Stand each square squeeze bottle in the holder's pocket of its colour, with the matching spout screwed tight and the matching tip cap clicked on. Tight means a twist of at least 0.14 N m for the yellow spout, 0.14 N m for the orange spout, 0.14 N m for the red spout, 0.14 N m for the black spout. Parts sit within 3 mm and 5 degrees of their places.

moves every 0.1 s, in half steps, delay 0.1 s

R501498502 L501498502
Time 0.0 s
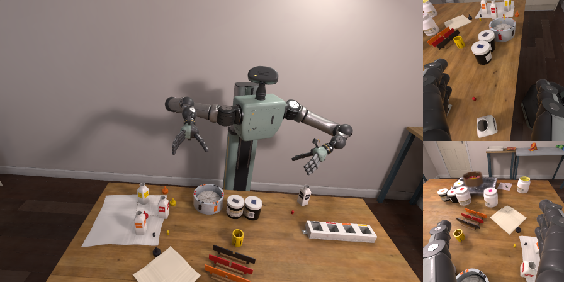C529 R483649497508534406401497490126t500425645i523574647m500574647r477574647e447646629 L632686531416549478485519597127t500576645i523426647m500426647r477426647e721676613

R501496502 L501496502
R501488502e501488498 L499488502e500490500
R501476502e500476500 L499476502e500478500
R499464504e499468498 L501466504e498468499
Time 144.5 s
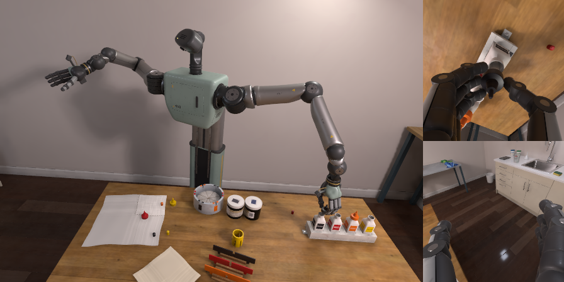C529 R317598553438534429424497565126t500425645i523574647m500574647r477574647e386596671 L646708469503600495463506593030t500523645i523483646m500475647r477483646e617583521

L498500501
L496502501t500496499m500508498
L492506500t500494499m500509498r500501500
L490506499t500492498i500501500r500502500
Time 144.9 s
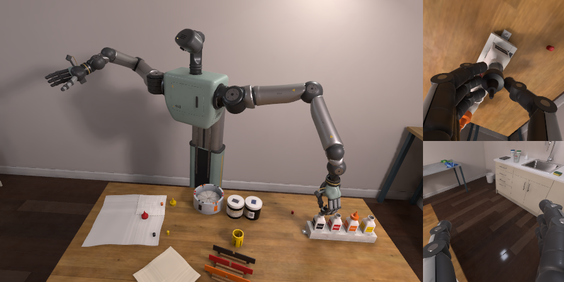C529 R317598553438534429424497565126t500425645i523574647m500574647r477574647e386596671 L645708469503600495463506593031t500524645i523482646m500476647r477481646e617583521

L490506499
L492506500t500494498
L492506500t500495499m500508498r500499500
L494506500t500497499i500499500
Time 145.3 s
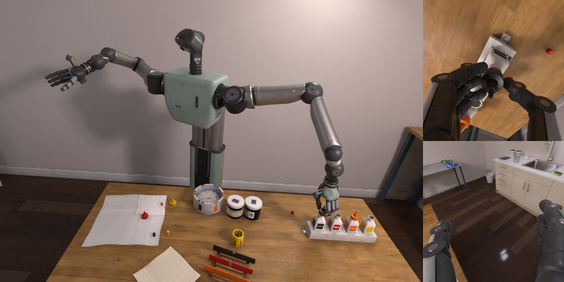C529 R317598553438534429424497565126t500425645i523574647m500574647r477574647e386596671 L643710469503600495463506593030t500523645i523483646m500475647r477483646e617584521

L496506501m500507498
L498506501t500497499r500498500
L499508502
L499510502t500495499m500508498r500500501
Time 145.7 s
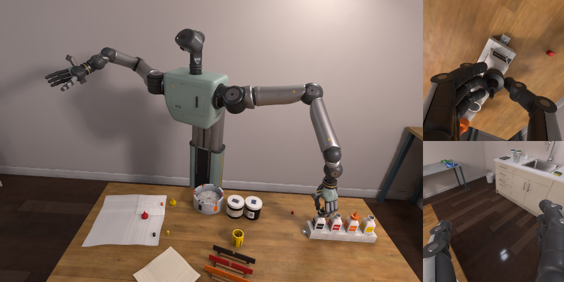C529 R317598553438534429424497565126t500425645i523574647m500574647r477574647e386596671 L642712469503600495463506593031t500524645i523482646m500476647r477481646e617585520

L500510500t500493498i500501500r500501500
L500498500t500492498m500508498r500502500
hold
Lm500509498
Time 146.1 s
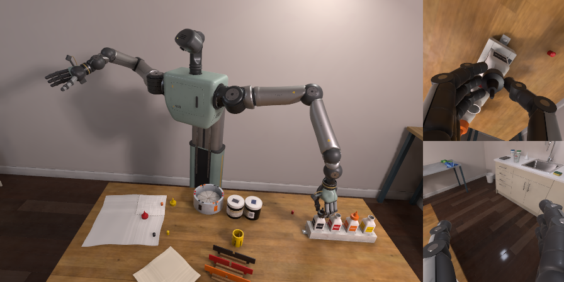C529 R317598553438534429424497565126t500425645i523574647m500574647r477574647e386596671 L642712469503600495463506593030t500523645i523483646m500476647r477482646e617585520

hold
hold
hold
Lt500495499m500508498
Lt500497499i500499500m500507498r500499500
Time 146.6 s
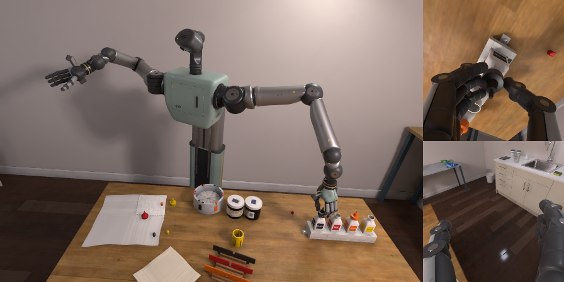C529 R317598553438534429424497565126t500425645i523574647m500574647r477574647e386596671 L642712469503600495463506593030t500523645i523483646m500475647r477482646e617585520

Lt500498499r500498500
L502500501i500498500m500506498
Lm500507498
L499502502t500494498i500500501m500508498r500501500
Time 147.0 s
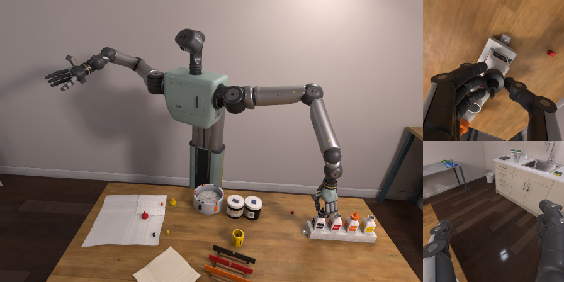C529 R317598553438534429424497565126t500425645i523574647m500574647r477574647e386596671 L643713469503600495463506593031t500524645i523482646m500476647r477481646e617585520

L499506502t500491498i500502500m500509498r500502500
L498510499t500489497i500503499m500510498r500503499
Lt500491497
Lt500493498i500501500m500509498r500501500
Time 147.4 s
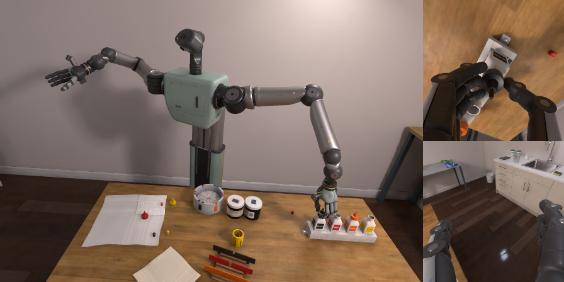C529 R317598553438534429424497565126t500425645i523574647m500574647r477574647e386596671 L643714469503600495463506593030t500522645i523483646m500475647r477482646e617586519

Lt500496499i500499501m500508498r500499501
hold
Lm500509498
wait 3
L501500502500544500500t500497499m500508498
L502500501500586500500t500498500i500499500m500507498r500499500
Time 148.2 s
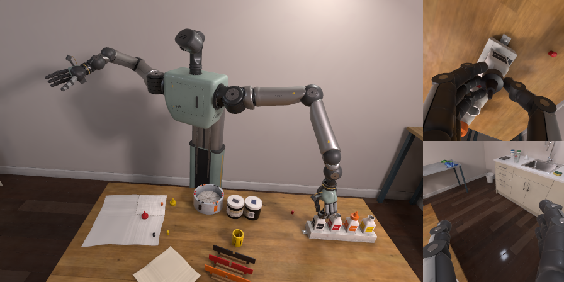C529 R317598553438534429424497565126t500425645i523574647m500574647r477574647e386596671 L643714469503600495463506593030t500522645i523483646m500475647r477482646e617586519

L504502501500600500500
L502500499500600500500
L501500498500598500500i500499500m500506499r500499500
L502502501500600500500
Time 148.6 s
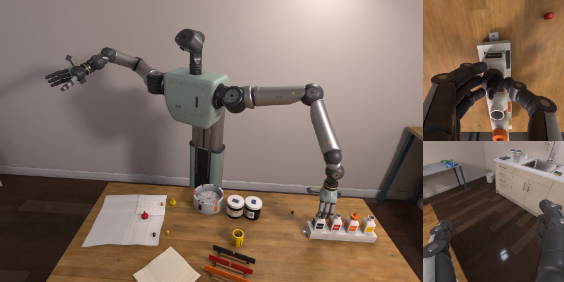C529 R317598553438534429424497565126t500425645i523574647m500574647r477574647e386596671 L643714469499600494532506595031t500524645i523482646m500476647r477481646e615584515

L502500499500602500500
L501500498500600500500
L501502498502602501500
L501500498502602501500
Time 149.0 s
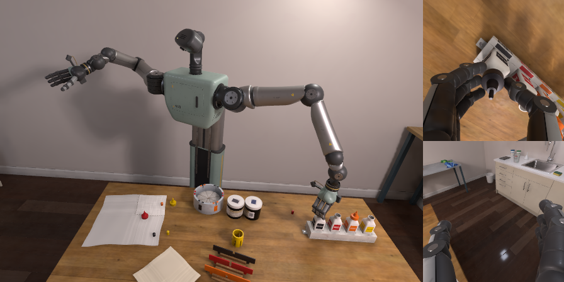C529 R317598553438534429424497565126t500425645i523574647m500574647r477574647e386596671 L643714469495600496588506546031t500524645i523481646m500476647r477481646e613583510

L501500498500600500500
L501500498500598500500
L501500498500600500500
L499500498500602500500
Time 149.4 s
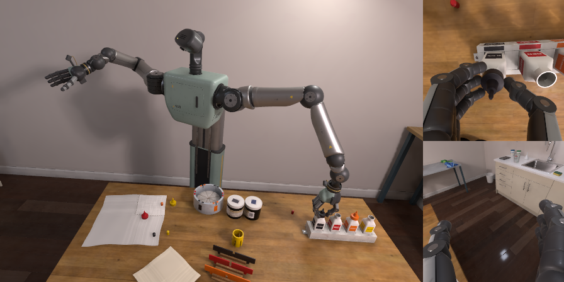C529 R317598553438534429424497565126t500425645i523574647m500574647r477574647e386596671 L643714468494600501596506472031t500524645i523481646m500475647r477481646e611583504

L499500498500602500500
L498500499502600501500
L498500499502600501500
L498502499500600500500
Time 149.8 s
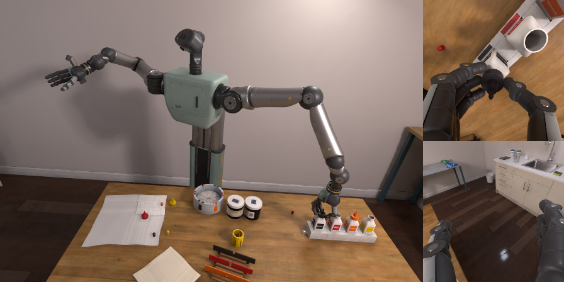C529 R317598553438534429424497565126t500425645i523574647m500574647r477574647e386596671 L643714468496600505549506413031t500524645i523481646m500475647r477481646e608582499

L498500499500602500500t500498499
L496500501500600500500
L498502501500598500500
L498500501500600500500t500496499m500508498
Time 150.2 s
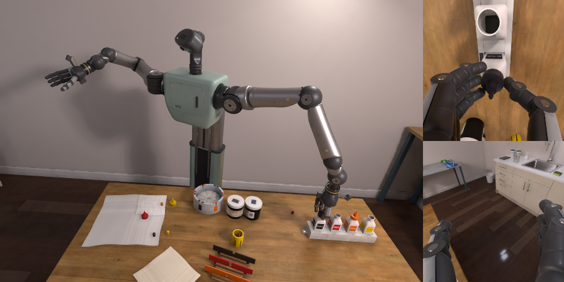C529 R317598553438534429424497565126t500425645i523574647m500574647r477574647e386596671 L643715468501600506475506403031t500524645i523481646m500475647r477481646e605580494

L497500503502602501500t500495499i500501500r500501500e487492486
L499500504502600501500t500494499m500509498
L499500504499600502500
L499500502499594502500m500508498
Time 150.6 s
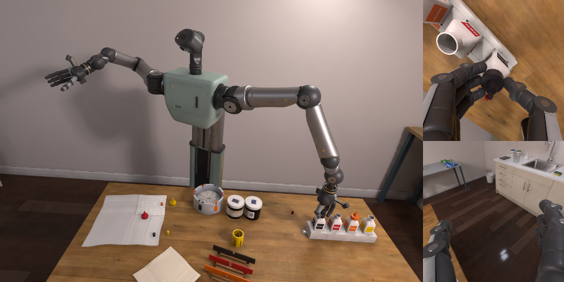C529 R317598553438534429424497565126t500425645i523574647m500574647r477574647e386596670 L642715468505600504415507447030t500523645i523482646m500475647r477481646e601579490

L499500502500558500500t500496499m500507498
Lt500497499
L499500502500502500500t500498499i500499500m500506498r500499500
L499500502500500500500m500506499
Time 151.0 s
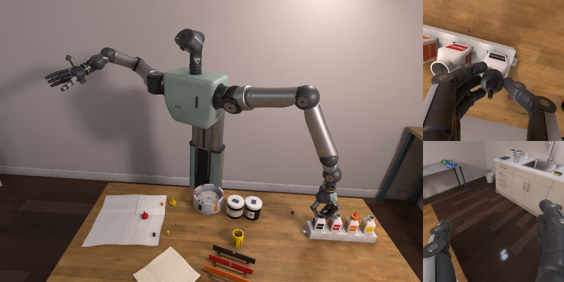C529 R317598553438534429424497565126t500425645i523574647m500574647r477574647e386596670 L642715468506600501401506489031t500523645i523482646m500475647r477482646e599578488

Lt500498500m500504499
Lt500499500m500501500
Lt500500501m500499500
L500500500500498500500t500501500
Li500499500m500499500r500499500
L502500501500492500500t500502500i500498500r500498500
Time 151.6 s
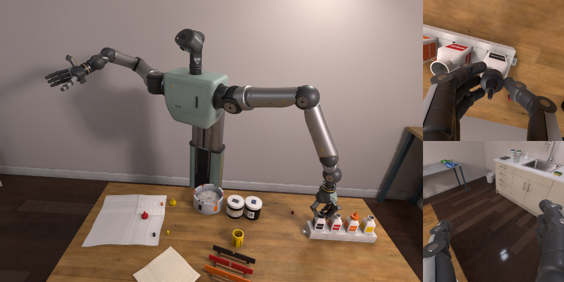C529 R317598553438534429424497565126t500425645i523574647m500574647r477574647e386596671 L642715468506600501401506489033t500524646i523481646m500474647r477481646e599578488

L501498502500480500500t500503500i500496500m500497500r500496500
L499498502500448500500t500506500i500491500m500494500r500492500
L500498500498414499500m500496499
L502500501498398499500m500499499r500495500
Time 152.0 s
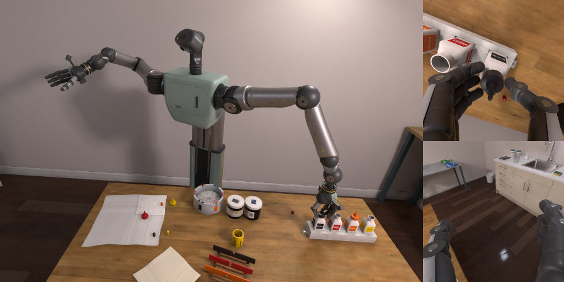C529 R317598553438534429424497565126t500425645i523574647m500574647r477574647e386596671 L642715468505600503405506469039t500527645i523477646m500471647r477477646e600579489

L502500501500396500500m500502499r500497500
L502498499500396500500
L502498501500396500500m500501500
L502498501500396500500
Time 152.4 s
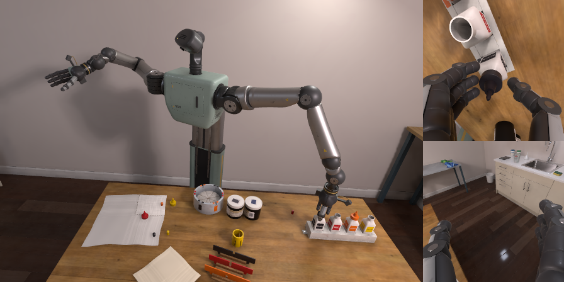C529 R317598553438534429424497565126t500425645i523574647m500574647r477574647e386596671 L643715468502600506455506411043t500531645i523472646m500470646r477471646e604580494

L503498503501398498500
L501500502501396498500
L501498502498394499500
L501498502498396499500
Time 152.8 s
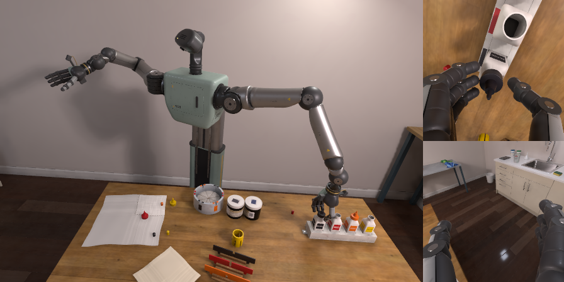C529 R317598553438534429424497565126t500425645i523574647m500574647r477574647e386596671 L643715468498600506532507405043t500531645i523472646m500471646r477471646e608582498

L501498504500396500500
L501500504500396500500
L501500504498396499500
L499498504498398499500
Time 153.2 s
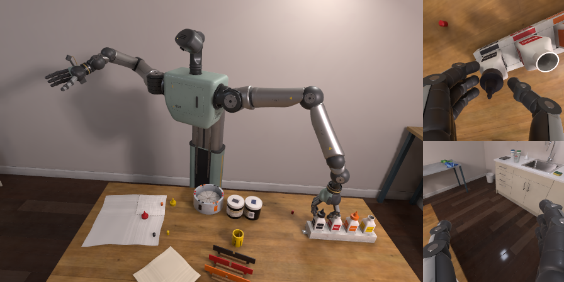C529 R317598553438534429424497565126t500425645i523574647m500574647r477574647e386596671 L643715468494600502590506457043t500531645i523472646m500471646r477471646e611584503

L499498504500396500500
L501498504500394500500
L499498504500396500500
L497498503498396499500
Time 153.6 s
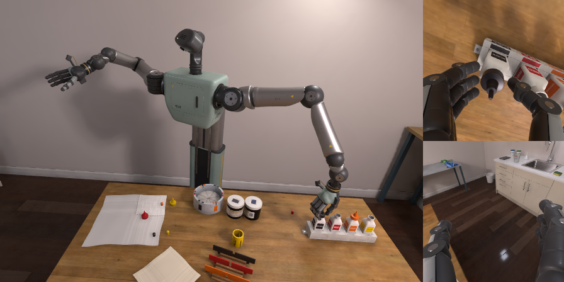C529 R317598553438534429424497565126t500425645i523574647m500574647r477574647e386596671 L643715468494600497594506535043t500531645i523472646m500471646r477471646e613584509

L497498503500396500500
L497498503500396500500
L498498501500396500500
L498498501498396499500
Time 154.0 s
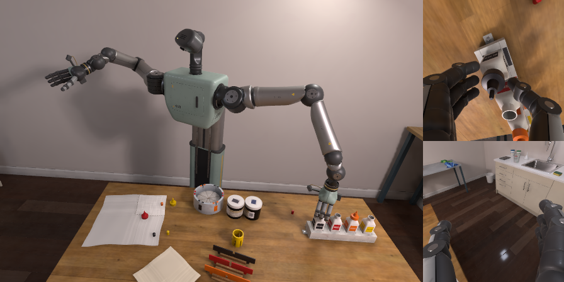C529 R317598553438534429424497565126t500425645i523574647m500574647r477574647e386596671 L643715469498600494541506591043t500531645i523472646m500471646r477471646e615584514

L498500501500404500500
L498498501500440500500
hold
hold
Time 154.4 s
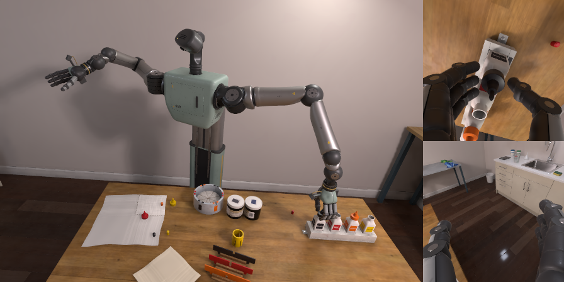C529 R317598553438534429424497565126t500425645i523574647m500574647r477574647e386596671 L643715469502600494477506597043t500531645i523472646m500471646r477471646e616586518

hold
Lt500495499i500503500m500503500r500503500
L500500500t500492499i500506500m500507500r500507500
Lt500489499i500509500m500510500r500510500
Lt500489500i500511500m500511500r500511500
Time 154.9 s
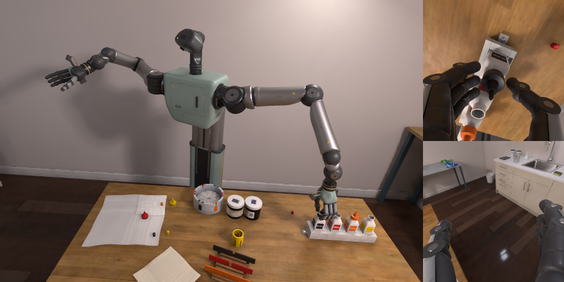C529 R317598553438534429424497565126t500425645i523574647m500574647r477574647e386596670 L643715469502600494476506597037t500528645i523474646m500473646r477474646e616586518

Lt500497500i500500499m500501500r500500499
Lt500491497i500501499m500505498r500500499
Lt500485493i500503498m500510496r500503498
Lt500484493i500505498m500512496r500505498
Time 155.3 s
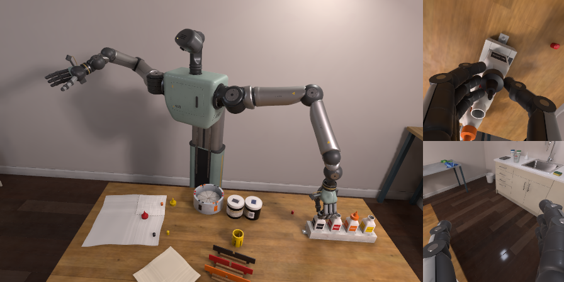C529 R317598553438534429424497565126t500425645i523574647m500574647r477574647e386596671 L643715469502600494476506597031t500523645i523480646m500474647r477480646e616586518

Lt500484494i500507498m500517495r500508498
Lt500486495m500519495r500505499
Lt500488496
Lt500486495m500522494r500503499
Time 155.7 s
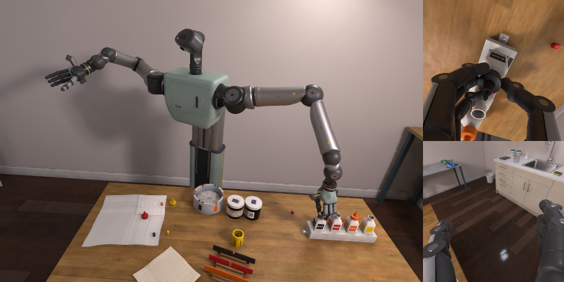C529 R317598553438534429424497565126t500425645i523574647m500574647r477574647e386596671 L643715469502600494476506597029t500519643i523486644m500472647r477486644e616586518

L499500502500522500500i500502500
L501500502500562500500
L502500501500592500500
L501500498502600501500
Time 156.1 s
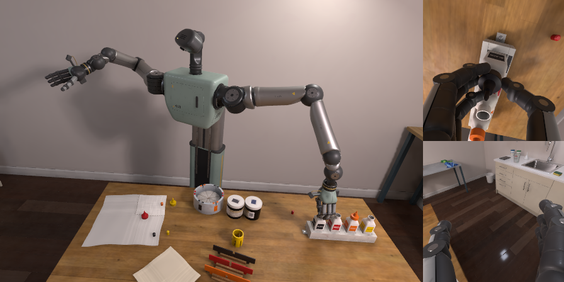C529 R317598553438534429424497565126t500425645i523574647m500574647r477574647e386596671 L643715469501600494498506600029t500519644i523487644m500473647r477487644e616585517

L501500498502600501500
L502500501500600500500
L502500501500600500500
L501500498500600500500
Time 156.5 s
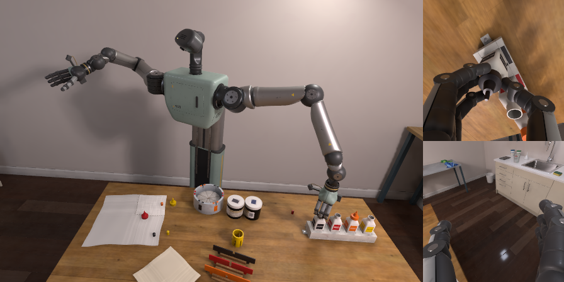C529 R317598553438534429424497565126t500425645i523574647m500574647r477574647e386596671 L643715469496600495568506573029t500519644i523487644m500473647r477487644e614584512

L501500498500600500500
L501500498500600500500
L499500498500600500500
L499500498501602498500e494504484
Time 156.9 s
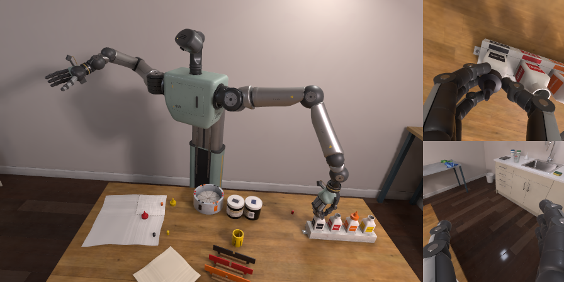C529 R317598553438534429424497565126t500425645i523574647m500574647r477574647e386596671 L643715468493600499600507507029t500519644i523487644m500473647r477487644e612584506

L498500499501600498500
L498500499500600500500
L498500499502600501500
L498500499500602500500
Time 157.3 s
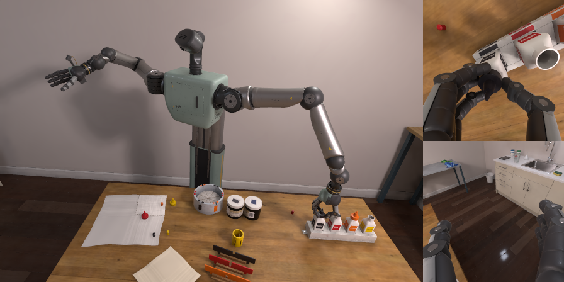C529 R317598553438534429424497565126t500425645i523574647m500574647r477574647e386596671 L643715468495600503576506436029t500519644i523487644m500473647r477487644e610584502

L498500499500602500500
L498500499500600500500
L498500501500600500500
L498500501500600500500
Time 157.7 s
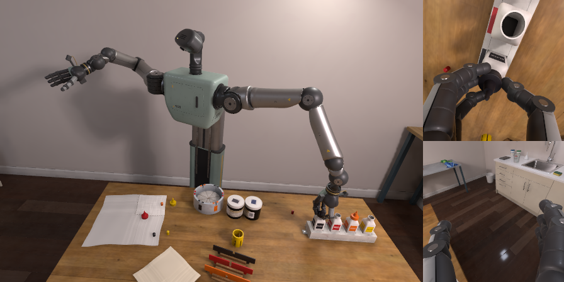C529 R317598553438534429424497565126t500425645i523574647m500574647r477574647e386596671 L643716468498600506510507401029t500519644i523487644m500473647r477487644e607583497

L498500501500590500500
L498500501500574500500m500522493r500501500
L499500502498560499500
L499500502500550500500
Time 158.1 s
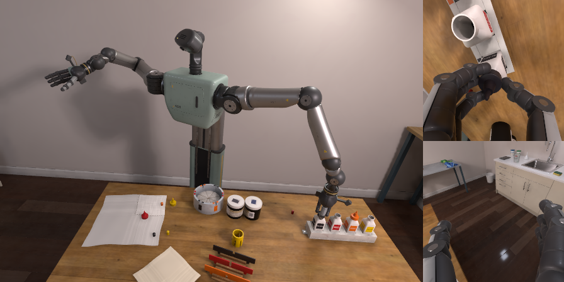C529 R317598553438534429424497565126t500425645i523574647m500574647r477574647e386596671 L642716468503600506446507416029t500519644i523487644m500473647r477487644e604581493

L499498502500546500500
L499500502499546502500
L501500502500546500500
L499498502500546500500
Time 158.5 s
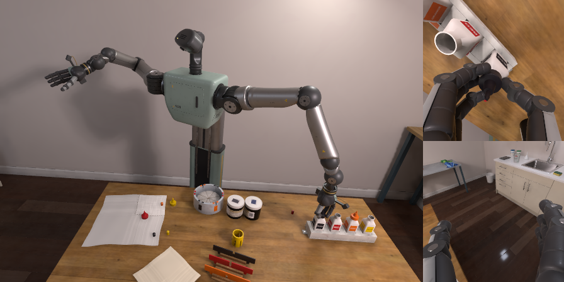C529 R317598553438534429424497565126t500425645i523574647m500574647r477574647e386596671 L642716468505600504419506442029t500519644i523487644m500473647r477488644e602580491

L499498502500538500500
L500500500500492500500
hold
hold
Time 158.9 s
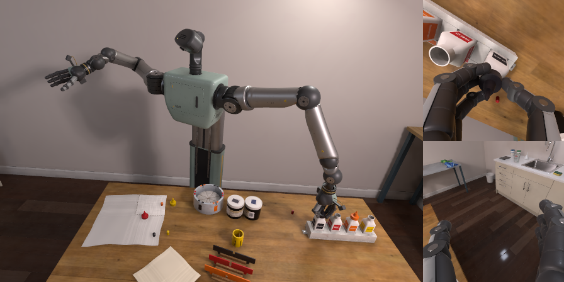C529 R317598553438534429424497565126t500425645i523574647m500574647r477574647e386596671 L642716468506600504410507457029t500519644i523488644m500473647r477488644e601579490

hold
hold
hold
L501498502e507500510
Le515500521
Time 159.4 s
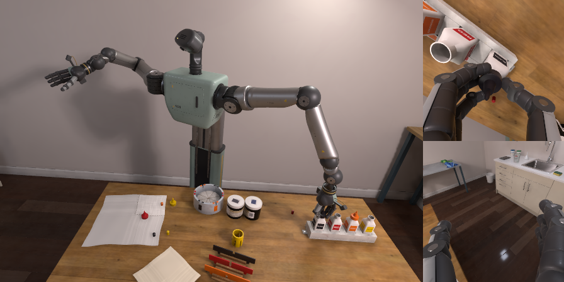C529 R317598553438534429424497565126t500425645i523574647m500574647r477574647e386596671 L642716468505600504412507454029t500519644i523488644m500473647r477488644e601580490

Le518502526
Le518504526
Le516504523
Le516506523
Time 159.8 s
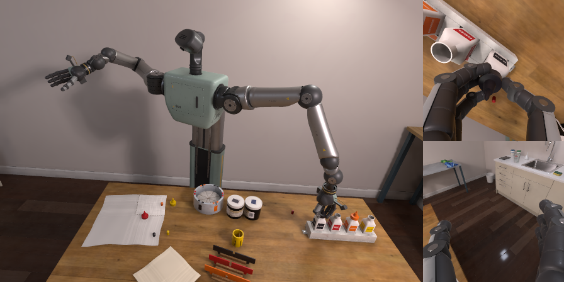C529 R317598553438534429424497565126t500425645i523574647m500574647r477574647e386597670 L642716468505600504412506454029t500519644i523488644m500473647r477488644e605580495

L499500502e514506523
Le514508523
Le514508523
Le513508520
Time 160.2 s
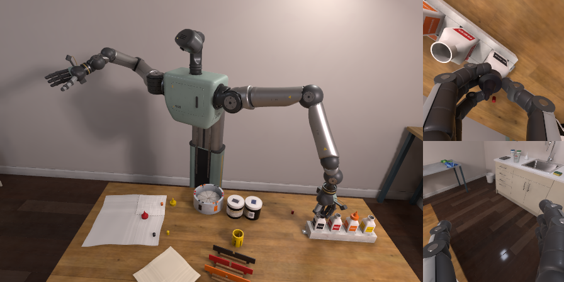C529 R317598553438534429424497565126t500425645i523574647m500574647r477574647e386596670 L642716468505600504412506454029t500519644i523488644m500473647r477488644e608581500

Le513510520
Lt500486495i500501499m500523492e512510522
Le511512520
Le511512520
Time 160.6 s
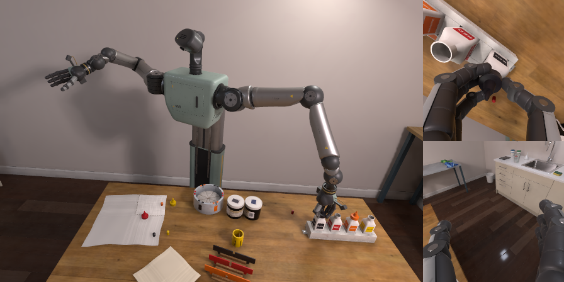C529 R317598553438534429424497565126t500425645i523574647m500574647r477574647e386596671 L642716468505600504412506454029t500519644i523488644m500473647r477488644e611583505

Le511512520
Le510512517
Le510514517
Le510516517
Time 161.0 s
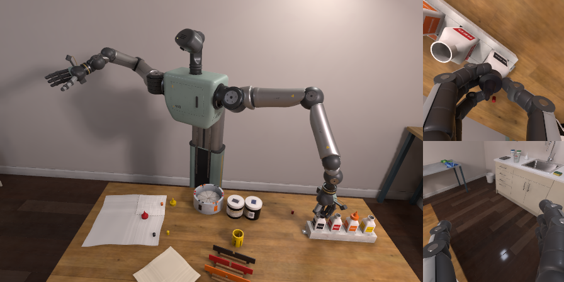C529 R317598553438534429424497565126t500425645i523574647m500574647r477574647e386596671 L642716468505600504412506454029t500520644i523488643m500474647r477488644e614586509

Lt500491497m500515496
Lt500498499m500504499
Lt500501500i500499500m500499500r500499500
hold
Lt500501500i500498500m500499500r500498500
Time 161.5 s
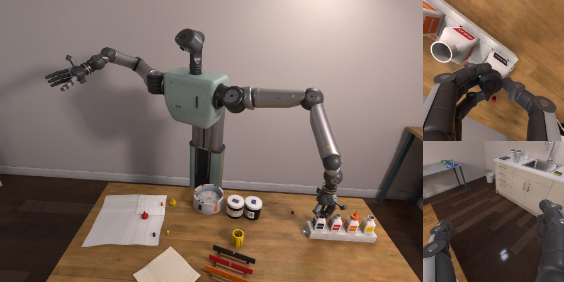C529 R317598553438534429424497565126t500425645i523574647m500574647r477574647e386596671 L642716468505600504412506454033t500521644i523487643m500471647r477487644e615588512

Li500498500r500498500
Lt500504500i500495500m500497500r500495500
Lt500509500i500486502m500493500r500488502
Lt500512500i500483502m500491499r500484502
Lt500511501i500485503m500492500r500485502
Lm500497500
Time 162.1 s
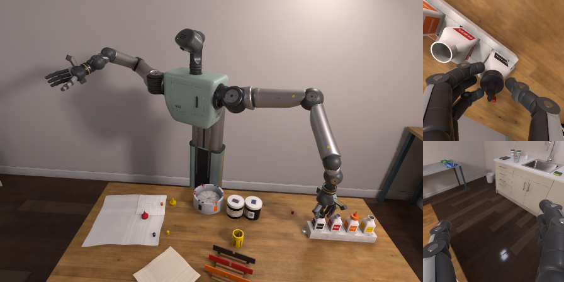C529 R317598553438534429424497565126t500425645i523574647m500574647r477574647e386596671 L642716468505600504412506454046t500529644i523476645m500466647r477476645e615588511

Lt500504500i500495501
Lm500502500
Lm500503500
L499490502m500503500r500499500
